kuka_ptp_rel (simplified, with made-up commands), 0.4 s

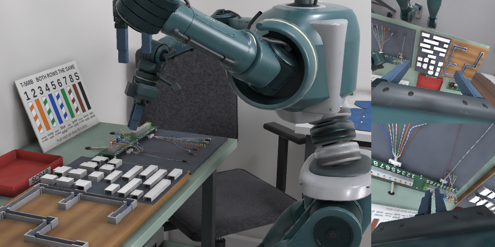R joints 87 31 -96 103 -105 68 -143, 484 -56 872, 24 19 -95, -61 79 1, 11. L joints 132 50 -98 113 -56 102 -116, 353 200 1126, 0 0 -100, 0 100 0, 110. Torso joints 348. Base. Camera -212 1418 1376, 33 -90 -29, -94 -35 1

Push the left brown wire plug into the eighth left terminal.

R: PTP_REL {A1 2.51, A2 -5.89, A3 -0.54, A4 -5.99, A5 11.68, A6 10.94, A7 4.84}
L: PTP_REL {A1 -0.02, A2 -0.01, A3 -0.01, A4 0.05, A5 -0.02, A6 -0.04, A7 0.04}
